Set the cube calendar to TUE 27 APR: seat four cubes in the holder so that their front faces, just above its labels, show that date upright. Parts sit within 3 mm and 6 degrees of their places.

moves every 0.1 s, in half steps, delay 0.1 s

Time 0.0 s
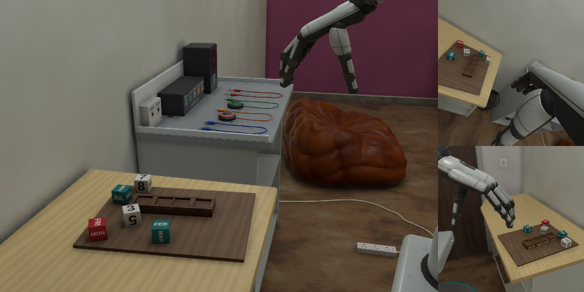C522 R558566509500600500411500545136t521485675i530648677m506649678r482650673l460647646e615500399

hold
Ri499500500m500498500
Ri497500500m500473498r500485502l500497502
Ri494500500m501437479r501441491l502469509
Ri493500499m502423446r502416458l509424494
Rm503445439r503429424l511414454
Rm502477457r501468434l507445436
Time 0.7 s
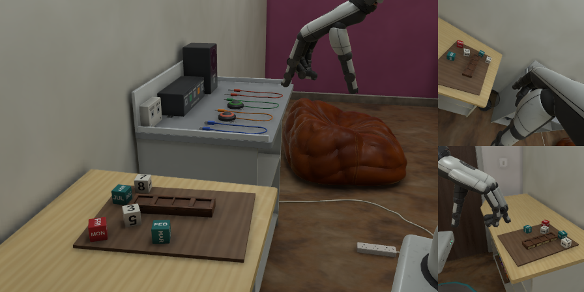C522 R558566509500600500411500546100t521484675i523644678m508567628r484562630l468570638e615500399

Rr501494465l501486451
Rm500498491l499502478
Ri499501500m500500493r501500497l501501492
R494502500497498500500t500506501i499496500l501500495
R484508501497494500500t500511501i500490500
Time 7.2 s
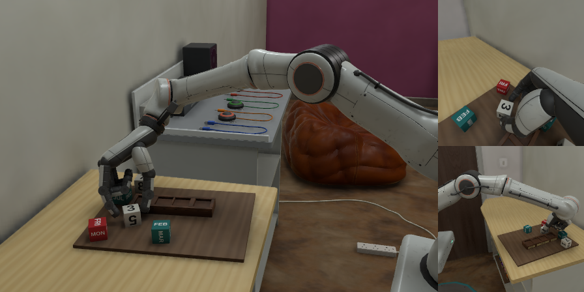C522 R445628475515587453405500470023t521536677i521598678m509562605r486557594l470555584e547549461

Rt500505500i500496500
Rt500505500i500496500
R501496499t500501500i500499500
R501486499t500504499i500495499m500500499r500500499l501500499
R503472497t501509497i501490497m500500495r500500496l501500496
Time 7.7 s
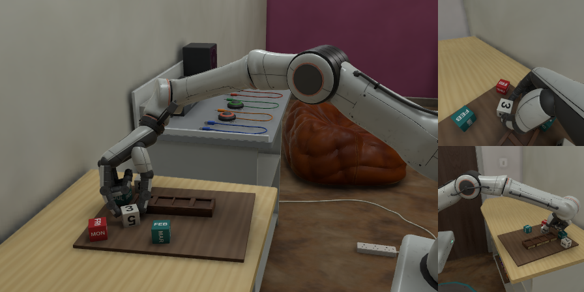C522 R445628475515587453405500470017t521540677i522596678m509562605r486557594l470555584e547549460

R504458499t501512497i502488497
R506452500504500502500m500500495r500500496l501501496
R507458502510502505500t501513497i501489498m500500495r500500496l501501496
R511466501514504506500r500500496
R517478501521504508500m500500496r500501496l500501497
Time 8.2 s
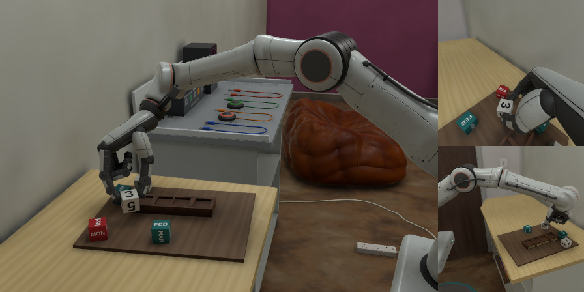C522 R446618475512589457404499471015t522541676i522595678m509562598r486557588l470556579e550542458

R520488501526504511500t501512497m500500496r500501496l500501497
R523494498528506513500
R526496498531508513500i502488497m500500496r499501496l500501497
R528494499532508511500
R527492497532506511500m500501497r499501497l500501498
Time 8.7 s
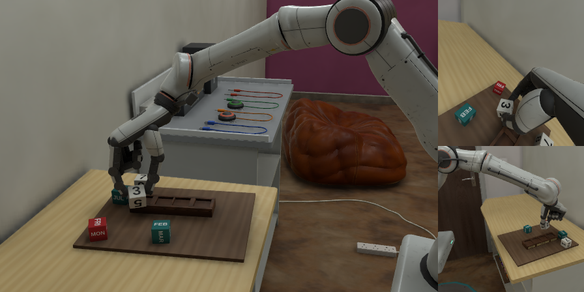C522 R451617477500598480403495477015t522541676i522595678m509562592r486558582l470558574e561524448

R524492497533506513500
R523492498535508512500m500502498r500502499l500501499
R524492497535510512500
R524494497532510511500
R526496498533508510500r499502499
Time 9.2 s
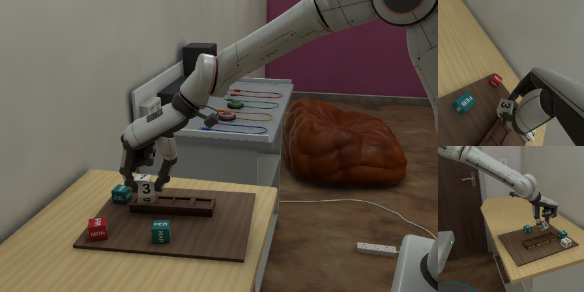C522 R457615478487598514402490483016t522541676i522595678m509564589r486560580l469559572e577509433

R524498500535510509500
R523500498535510506500
R521502497534510504500
R521504497532512503500
R521506500533514500500
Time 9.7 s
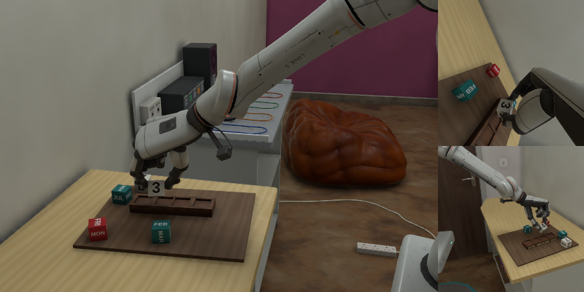C522 R463615479485588545401488489016t522541676i522595678m509564589r485561579l469560572e585504424

R520506501534514499500
R521508500534514496500
R518504499533514495500
R517504501533516492500
R517504504532516490500
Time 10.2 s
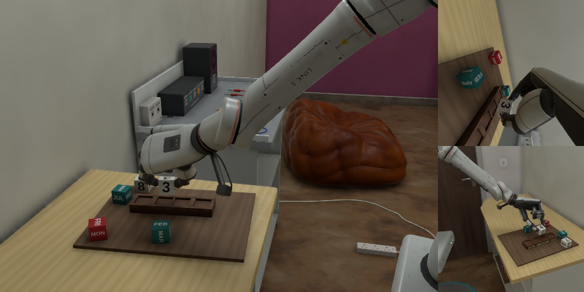C522 R468615481493572569400492499016t522541676i522595678m509564589r485561579l469560572e584504421

R515504502532516490500
R514504501529516490500
R514506498524514491500
R511516498517510492500
R507526499512508495500
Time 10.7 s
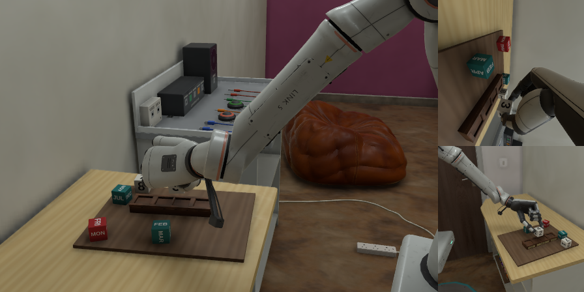C522 R473616482509553584401499512016t522541676i522595678m509564589r485561579l469560572e576507418

R504526502
R503520500
R501512499
hold
hold
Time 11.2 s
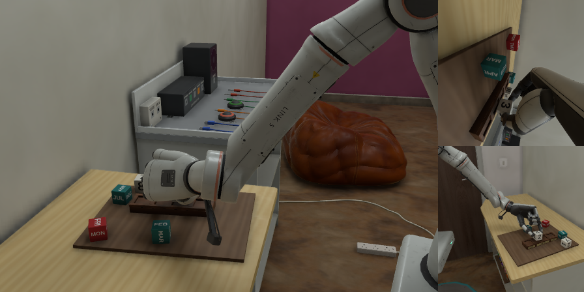C522 R474622481512550586401500514016t522541676i522595678m509564589r485561579l469560572e569510417

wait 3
R503498503
hold
R504498502
hold
hold
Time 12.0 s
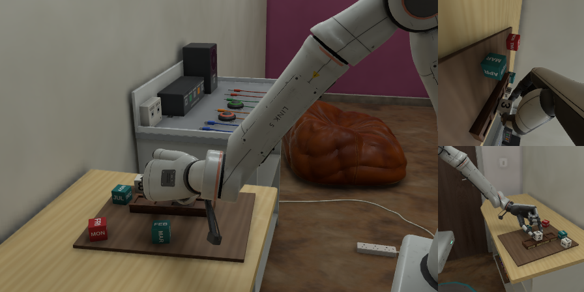C522 R474622482512550586401500514016t522541676i522595678m509564589r485561579l469560572e569510417

R504500499493498507500
R509502498487498512500
R508504500490498509500
R504506502
R503506500
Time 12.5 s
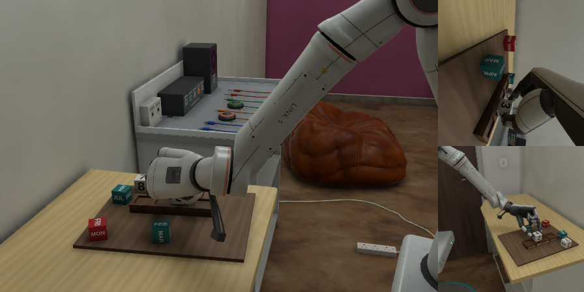C522 R474623481508556583401495513016t522541676i522595678m509564589r485561579l469560572e572508418

R501506499
R501506499
hold
R503500500
hold
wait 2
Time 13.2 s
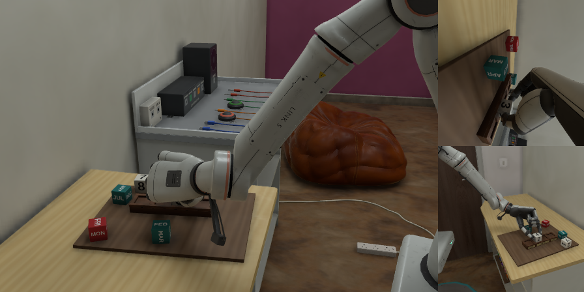C522 R474625481508556583401495513016t522541676i522595678m509564589r485561579l469560572e571509418

R501500501t500506499i500494499
Rt500501500i500499500
R503500500t500499500i500501500
Rt500499500i500502500
Rt500498500i500502500
R501496501t500497500i500502500
R501484501t500490500i500508500m500498506r500498505l501497503
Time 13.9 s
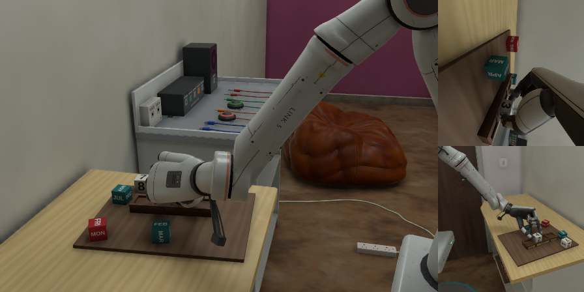C522 R474625481508556583401495513021t521538677i521598678m509564589r485561579l469560572e571509418

R501470501t500487500i500510500m500497510l500498504
R497458500500502500500i500507500m500498512r500498510l501497508
R487450501500504500500i500503500m500500509r500498507l501499504
R469452501499508501500m500501506r500500505l502497505
R450462502497510500500m500500504r500500503l501499504
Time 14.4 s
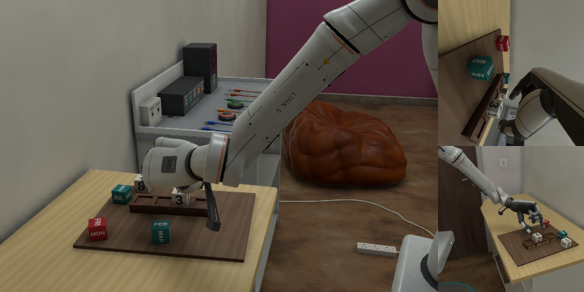C522 R471615481510556582401495516037t521526677i521607678m509562603r486558590l469556580e574507417

R431478501496514498500r500500503l501500502
R421490502496518498500l500501502
R418496502497518500500r500499502l500501502
R421496502497514500500
R423496502497512500500
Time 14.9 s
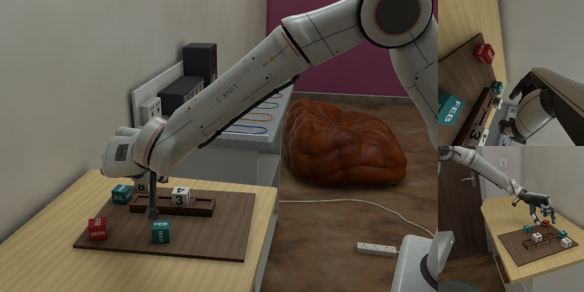C522 R450612482524559577405498531037t521525677i521607678m509561605r486557594l469556584e557518418

R428496504496512501500
R432496502496512501500
R436496504499510501500
R440496503497508503500
R443496503497506503500
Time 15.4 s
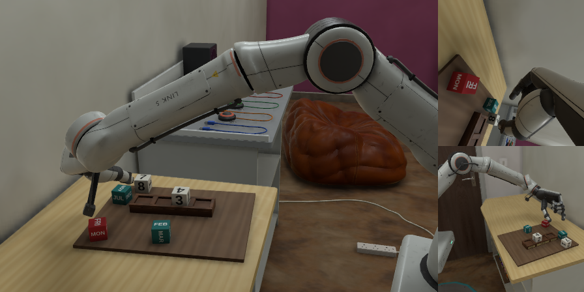C522 R432612482533562571409500542037t521525677i521607678m509561605r486557594l469556584e540535418

R452494503497506503500
R462496502
R476494503500502503500
R487496501
R496498501500500503500
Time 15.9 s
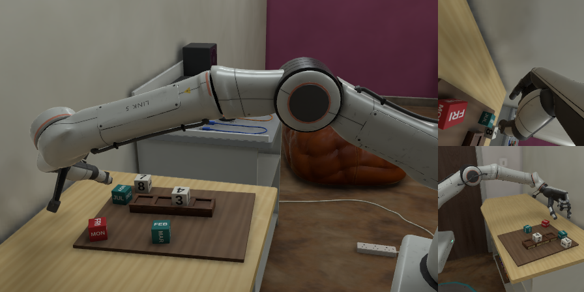C522 R423611482536564568411501546037t521525677i521607678m509561605r486557594l469556584e533547419

hold
hold
hold
R504496499499498501500
R506496497497496506500
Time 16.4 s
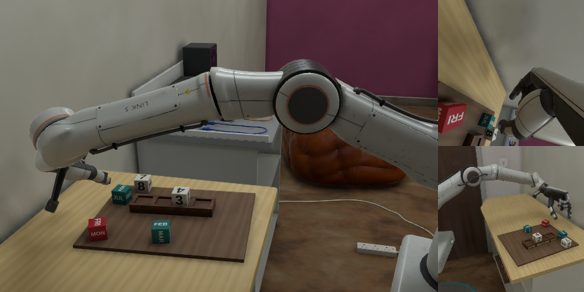C522 R422612482535564568411500546037t521525677i521607678m509561605r486557594l469556584e532548419

R513494496492496510500
R520496492489494512500
R527496489487490515500
R533498486484488518500
R539498486481488520500
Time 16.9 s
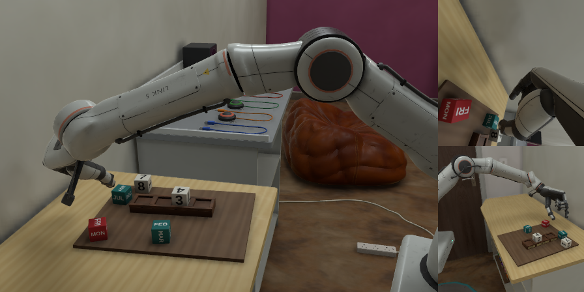C522 R427612479521574564408493539037t521525677i521607678m509561605r486557594l469556584e544531420

R542500486479488522500
R542498486479486522500
R542500486476484522500
R542500486473484521500
R542500486473484521500
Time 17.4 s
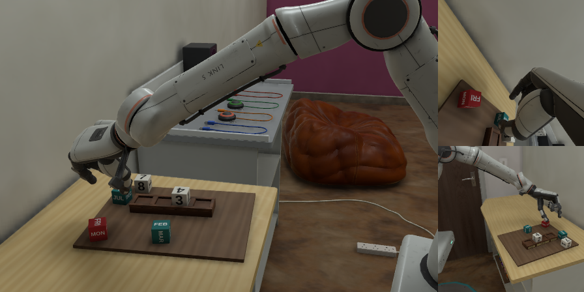C522 R435613474499586551406482529037t521525677i521607678m509561605r486557594l469556584e559517421

R543500485471482518500
R543502485471482516500
R543502488468482513500
R540504488468484510500
R533502492471486507500
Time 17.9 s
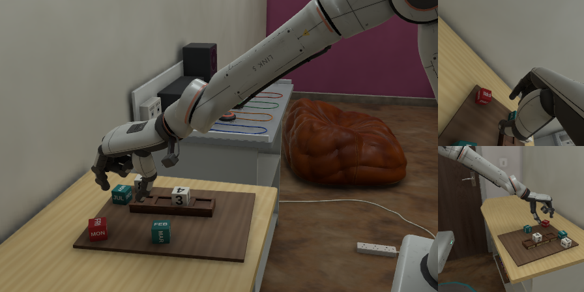C522 R446614468477595521405473518037t521525677i521607678m509561605r486557594l469556584e577507425

R529506493474488502500
R526506493476490500500
R529506493473488497500
R531504493469486496500
R530502492466484493500
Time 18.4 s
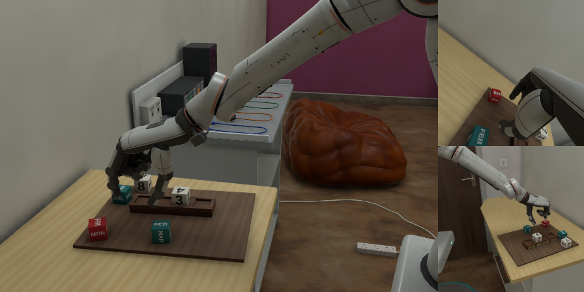C522 R452615464476597498404476514037t521525677i521607678m509561605r486557594l469556584e580506428

R532504490465484491500
R529504490467484487500
R529504490467484484500
R526504490467486484500
R522504491471488486500
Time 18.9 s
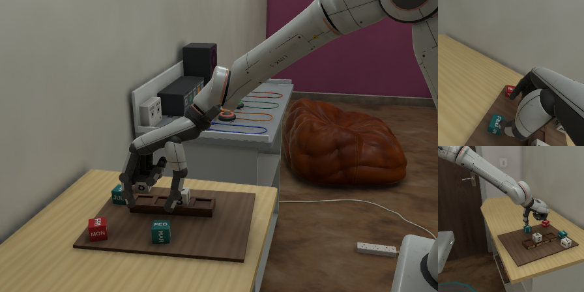C522 R462616458491592462400492504037t521525677i521607678m509561605r486557594l469556585e576510437

R519506494478490488500
R514508498483492491500
R507512499489496494500
R503514500
R501510499
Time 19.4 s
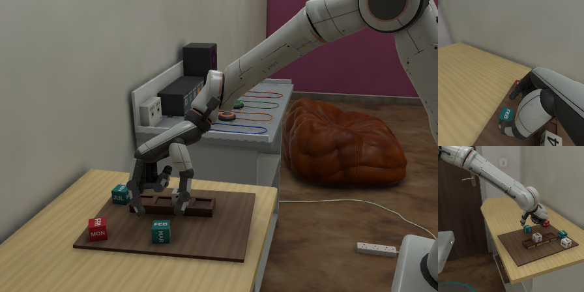C522 R466619456500587450400500499037t521525677i521607678m509561605r486557594l469556585e572514442

hold
hold
R501512501t500502500i500498500
R501524501t500506500i500494500
R500536500
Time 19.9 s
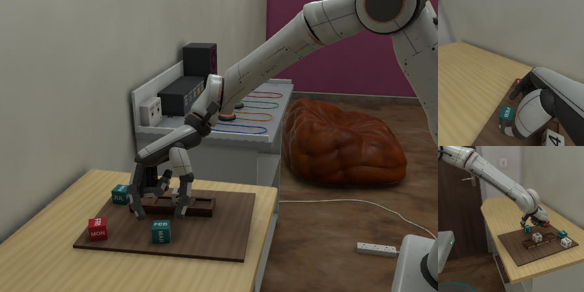C522 R466623456500587450400500499034t521527677i521605678m509561605r486557594l469556585e570515442

R500538500t500505500i500494500
R503532500t500505500i500494500
R503520500i500494500
R503508500t500504500i500494500
Rt500505500i500494500
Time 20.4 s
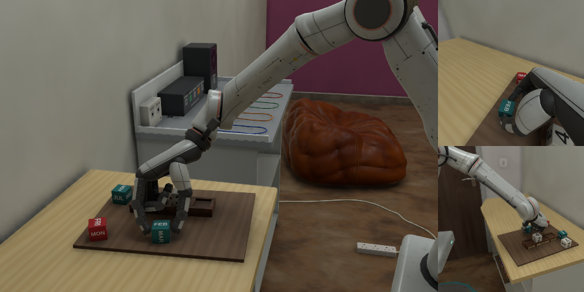C522 R466630456500587450400500499023t521534677i522597678m509561605r486557594l469556585e568517444

R501498499t500505500i500494500
Rt500505500i500494500
Rt500502499i500496499
Rt501507498i501492497m500500497r500501497l501500498
R503492500t501512497i502488496m500499495r500500496l501501496
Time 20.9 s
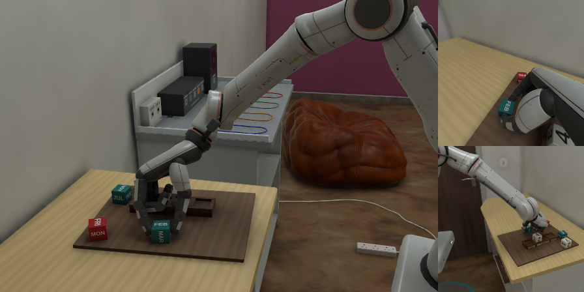C522 R466630456500587450400500499018t521537677i522592679m509561605r486557594l469556584e568517444

R503480500t501514497i501488497r500500496
R500466500501498499500m500500495r500500496l501501496
R500456500504498499500i501488497m500500495r500500496l501501497
R500454500510498499500r500501496l501501497
R499462501517498498500m500500496r500501496l500501497
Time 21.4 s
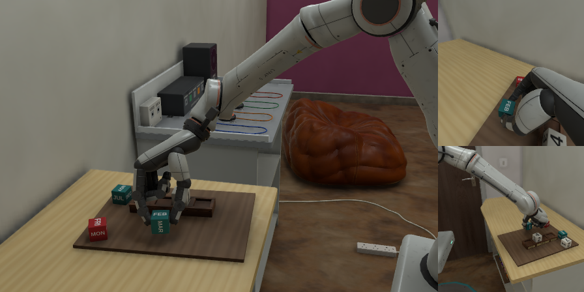C522 R466623456501588452400500498017t521538677i521591678m510561597r486557587l470557578e570515442

R496474501526498498500m500500496r500501496l500501497
R493484504533496500500
R494488505535496500500m500501496r500501496l500501497
R493490507538496500500
R494492508538496500500
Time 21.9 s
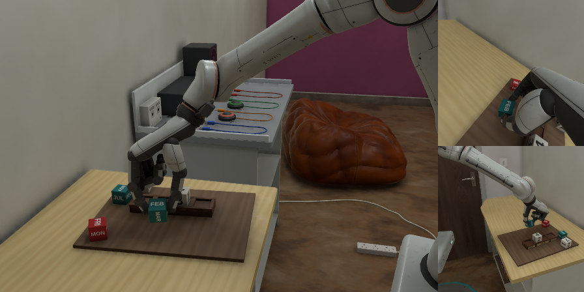C522 R464618459503598481400502496017t521538677i521591678m510562591r486559581l469559573e576509433

R494494508538496503500m499502498r499502498l500500499
R495496507538494503500
R495496507538494503500
R498498507537494505500
R498500507536492507500
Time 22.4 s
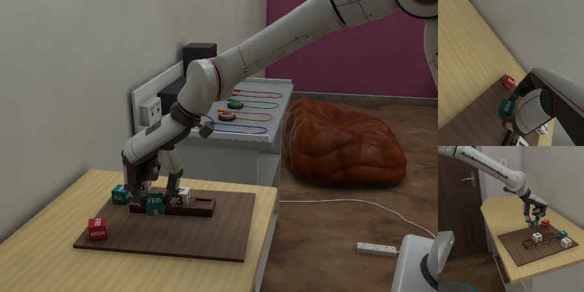C522 R462617463501599513400502492018t521538677i521591678m509564589r485560579l469559573e579507427

R498502507536490510500
R497502508536488510500
R498502510533484510500
R498502510531482513500
R501500513528484513500
